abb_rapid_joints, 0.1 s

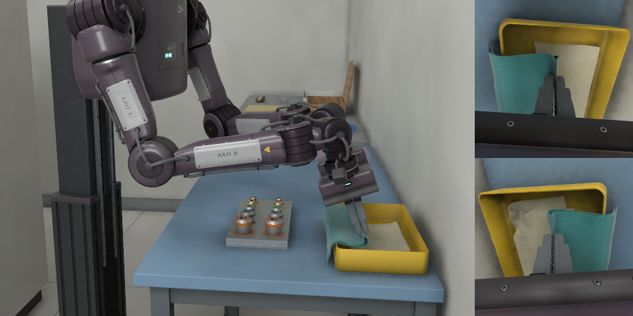R joints 18 0 -13 86 -21 -82 -66, 590 -107 73, 34 6 -94, -93 -16 -34, 2. L joints 18 4 -34 88 18 -87 -66, 559 71 74, 34 6 -94, 93 16 34, 2. Torso joints 844. Base. Camera 664 -1269 493, -28 93 -23, 96 28 0
T_ROB_R: MoveAbsJ [17.6,0.3,-12.6,85.6,-21.4,-81.9,-65.6], vmax, fine, tool0;
T_ROB_R: g_MoveTo 2.1;
T_ROB_L: MoveAbsJ [18.0,3.5,-33.6,88.4,18.4,-86.7,-65.5], vmax, fine, tool0;
T_ROB_L: g_MoveTo 2.2;
Set_torso [844.5];
Set_base [0.0,0.0,0.0];

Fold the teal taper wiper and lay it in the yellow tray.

T_ROB_R: MoveAbsJ [21.4,0.5,-13.9,78.9,-20.4,-78.6,-65.5], vmax, fine, tool0;
T_ROB_R: g_MoveTo 0.0;
T_ROB_L: MoveAbsJ [20.0,1.4,-31.1,82.9,16.8,-83.6,-66.4], vmax, fine, tool0;
T_ROB_L: g_MoveTo 0.0;
